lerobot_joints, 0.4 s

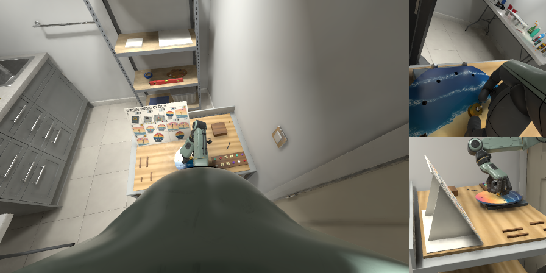R joints -1 20 67 28 -112 -129, 493 84 61, 0 0 -100, -71 71 0, 18, tips 23 30 130, 23 82 130, 8 52 83, -14 51 72. Torso joints 822. Base. Camera 101 -1 968, 53 -2 -85, -4 -100 0
{"j1.pos": -1.1, "j2.pos": 20.0, "j3.pos": 66.8, "j4.pos": 27.8, "j5.pos": -111.9, "j6.pos": -129.3, "grip.pos": 16, "thumb_x.pos": 22.8, "thumb_y.pos": 30.1, "thumb_z.pos": 129.6, "index_x.pos": 23.0, "index_y.pos": 82.2, "index_z.pos": 130.4, "middle_x.pos": 8.2, "middle_y.pos": 51.9, "middle_z.pos": 82.5, "ring_x.pos": -13.5, "ring_y.pos": 50.8, "ring_z.pos": 72.4, "t1.pos": 822.2, "forward.pos": 0.0, "left.pos": 0.0, "turn_left.pos": 0.0}

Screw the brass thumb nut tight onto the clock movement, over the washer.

{"j1.pos": -1.1, "j2.pos": 20.0, "j3.pos": 66.8, "j4.pos": 27.7, "j5.pos": -111.9, "j6.pos": -129.4, "grip.pos": 14, "thumb_x.pos": 22.2, "thumb_y.pos": 31.9, "thumb_z.pos": 129.0, "index_x.pos": 22.7, "index_y.pos": 81.0, "index_z.pos": 130.4, "middle_x.pos": 8.2, "middle_y.pos": 52.5, "middle_z.pos": 88.4, "ring_x.pos": -13.5, "ring_y.pos": 48.7, "ring_z.pos": 79.0, "t1.pos": 822.3, "forward.pos": 0.0, "left.pos": 0.0, "turn_left.pos": 0.0}
